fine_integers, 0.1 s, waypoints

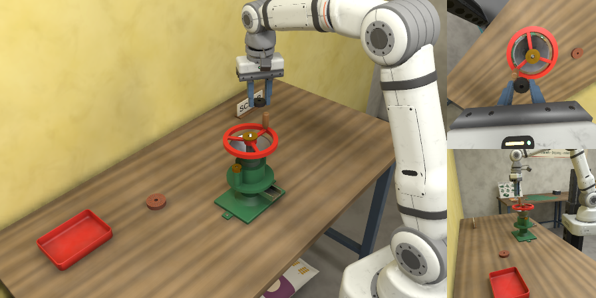R 119 -522 1115, 0 1 -100, 95 -31 0, 32. Base. Camera 644 321 1709, -35 -72 -60, -88 46 -3
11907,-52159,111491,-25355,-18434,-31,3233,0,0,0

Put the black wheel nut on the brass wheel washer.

14123,-50487,110852,-23634,-20617,-93,0,107,-1,-2
